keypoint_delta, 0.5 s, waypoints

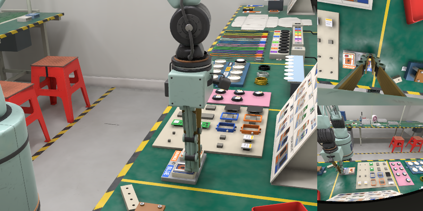R 64 517 922, 0 100 0, -28 0 -96, 10. Camera 1371, -1 37 93, 100 4 0

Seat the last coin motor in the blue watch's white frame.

R500501500503501509498501491
